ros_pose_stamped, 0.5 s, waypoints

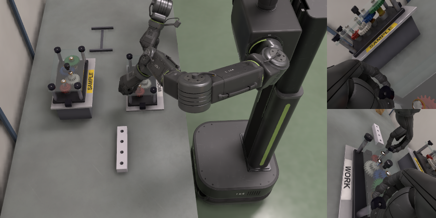R 443 -86 95, -1 0 -100, 60 80 0, 15, tips 11 25 104, 23 51 105, 5 55 105, -8 34 49, -18 33 44. L 535 103 94, 0 0 -100, -100 -4 0, 14, tips 15 -25 104, 24 -54 105, 4 -50 104, -8 -34 49, -18 -33 45. Base. Camera 458 999 1173, -3 -60 -80, -100 5 0
right_pose: {position: {x: 0.4428, y: -0.0865, z: 0.0947}, orientation: {x: -0.314, y: -0.949, z: 0.000, w: 0.003}}
right_gripper: {position: 0.0146}
right_thumb: {thumb_x: 0.0114, thumb_y: 0.0253, thumb_z: 0.1040}
right_index: {index_x: 0.0235, index_y: 0.0505, index_z: 0.1045}
right_middle: {middle_x: 0.0045, middle_y: 0.0546, middle_z: 0.1050}
right_ring: {ring_x: -0.0080, ring_y: 0.0341, ring_z: 0.0488}
right_little: {little_x: -0.0179, little_y: 0.0335, little_z: 0.0437}
left_pose: {position: {x: 0.5345, y: 0.1033, z: 0.0943}, orientation: {x: 0.722, y: -0.692, z: -0.003, w: 0.000}}
left_gripper: {position: 0.0141}
left_thumb: {thumb_x: 0.0149, thumb_y: -0.0251, thumb_z: 0.1039}
left_index: {index_x: 0.0236, index_y: -0.0539, index_z: 0.1051}
left_middle: {middle_x: 0.0036, middle_y: -0.0499, middle_z: 0.1038}
left_ring: {ring_x: -0.0079, ring_y: -0.0336, ring_z: 0.0494}
left_little: {little_x: -0.0176, little_y: -0.0326, little_z: 0.0446}
base: {forward: 0.0000, left: 0.0000, turn_left: 0.000}

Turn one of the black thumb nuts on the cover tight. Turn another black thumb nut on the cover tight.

right_pose: {position: {x: 0.4430, y: -0.0843, z: 0.0951}, orientation: {x: -0.405, y: -0.914, z: 0.001, w: 0.004}}
right_gripper: {position: 0.0000}
right_thumb: {thumb_x: 0.0209, thumb_y: 0.0685, thumb_z: 0.0747}
right_index: {index_x: 0.0164, index_y: 0.0296, index_z: 0.0934}
right_middle: {middle_x: 0.0038, middle_y: 0.0309, middle_z: 0.0917}
right_ring: {ring_x: -0.0090, ring_y: 0.0359, ring_z: 0.0466}
right_little: {little_x: -0.0181, little_y: 0.0353, little_z: 0.0422}
left_pose: {position: {x: 0.5357, y: 0.1034, z: 0.0947}, orientation: {x: 0.648, y: -0.761, z: -0.003, w: 0.000}}
left_gripper: {position: 0.0000}
left_thumb: {thumb_x: 0.0182, thumb_y: -0.0673, thumb_z: 0.0769}
left_index: {index_x: 0.0161, index_y: -0.0282, index_z: 0.0924}
left_middle: {middle_x: 0.0040, middle_y: -0.0332, middle_z: 0.0947}
left_ring: {ring_x: -0.0089, ring_y: -0.0354, ring_z: 0.0472}
left_little: {little_x: -0.0178, little_y: -0.0346, little_z: 0.0434}
